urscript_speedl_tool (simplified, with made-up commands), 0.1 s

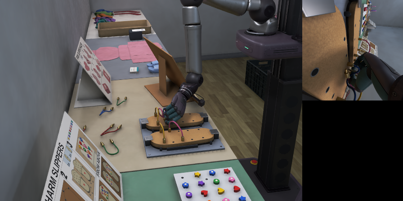R 25 645 1187, -81 58 -10, 13 0 -99, 0, tips 16 36 106, 18 56 109, 7 45 62, -10 43 55, -22 42 51. Base. Camera 689, -2 42 91, 100 4 0

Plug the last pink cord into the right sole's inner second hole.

speedl(in_tool([0.000, -0.009, 0.002, 0.00, 0.00, 0.00]), a=5)
rq_move(255)
set_thumb([0.010, 0.010, -0.010])
set_index([0.010, -0.010, -0.010])
set_middle([0.000, 0.000, 0.000])
set_ring([0.000, 0.000, 0.000])
set_little([0.000, 0.000, 0.000])
set_base([0.000, 0.000, 0.00])
